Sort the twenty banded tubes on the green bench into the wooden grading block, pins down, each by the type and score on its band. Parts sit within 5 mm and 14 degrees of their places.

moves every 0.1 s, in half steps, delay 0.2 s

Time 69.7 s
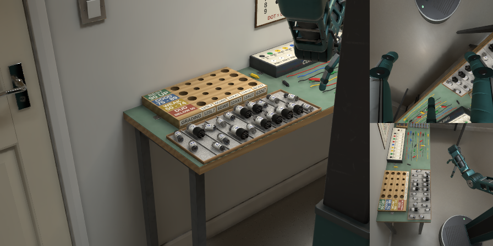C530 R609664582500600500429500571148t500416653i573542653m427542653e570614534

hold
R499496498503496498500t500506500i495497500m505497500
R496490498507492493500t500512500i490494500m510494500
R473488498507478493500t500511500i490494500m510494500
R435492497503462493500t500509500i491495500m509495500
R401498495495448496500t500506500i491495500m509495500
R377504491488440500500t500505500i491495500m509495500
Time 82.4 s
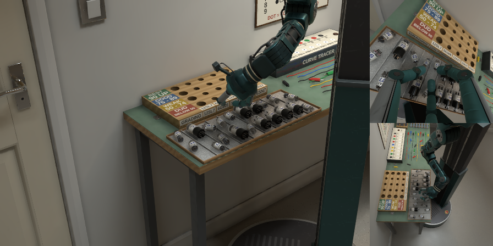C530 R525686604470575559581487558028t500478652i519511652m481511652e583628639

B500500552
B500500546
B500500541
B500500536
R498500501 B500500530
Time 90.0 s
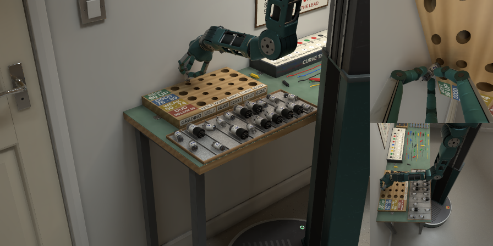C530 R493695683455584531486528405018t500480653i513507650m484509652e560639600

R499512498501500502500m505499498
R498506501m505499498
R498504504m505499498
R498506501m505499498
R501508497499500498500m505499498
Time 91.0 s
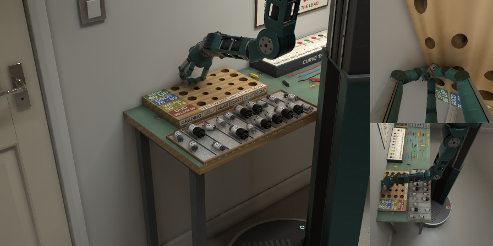C530 R493702682458586530487527405018t500480653i513507650m484509652e558639602

R514504492m505499498
R512500493499500498500m505499498
Rm505499498
Rm505500499
Rm505500499
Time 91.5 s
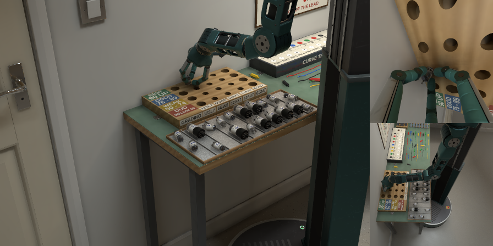C530 R496703681467591524489521403018t500480653i513507650m485509652e556638603

Rm505499498
Rm505499498
Rt500502499m503500499
Rt500501500m500500501
R500500500t500499500i501501500m499501500
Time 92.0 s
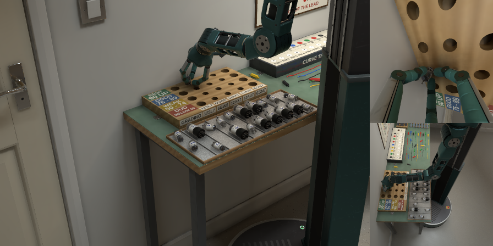C530 R495703681467591524489521403018t500481653i513507650m485509652e556638603

Rt500498500i502501500m499501500
Rt500497500i503502500m498501499
Rt500497500i503502500m497501500
Rt500496500i505503501m496503500
Ri505503501
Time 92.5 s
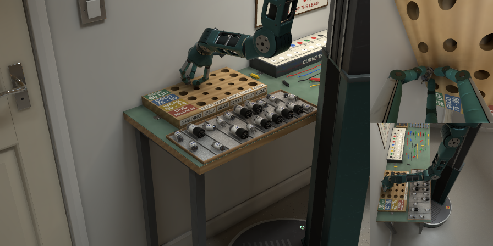C530 R496703681467591524489521403022t500478653i514508650m483510652e556638603

Ri505503502
Rt500500499
R500496500
R500490500
R511474498498502497500
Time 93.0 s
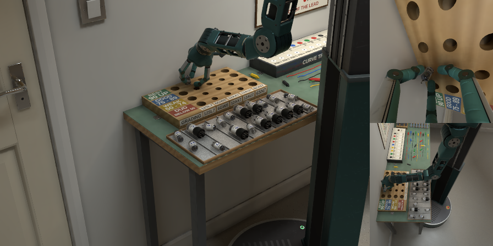C530 R496703681467591524489521403033t500474653i520512652m479512652e556638603

R526452493493504493500
R553448484482508483500
R588464475471512471500
R608484469462514465500
R616498467461516463500
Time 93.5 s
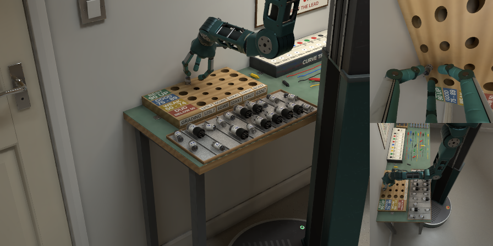C530 R502695679474595519487516402033t500475652i521512652m478512652e558639602

R615506470460516461500
R618510470459516459500
R618512470459516459500
R620516469461516458500
R615518470462516460500
